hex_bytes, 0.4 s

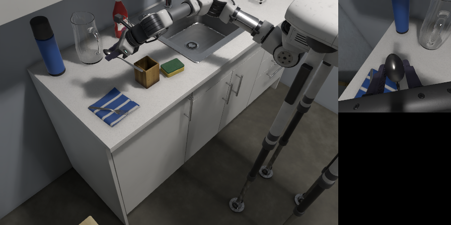R -212 718 895, -74 66 13, 15 -3 99, 35. Camera 909, 1 77 64, 100 -2 0

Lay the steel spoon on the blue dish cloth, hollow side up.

5D35AFB0A7F34A08A0C49
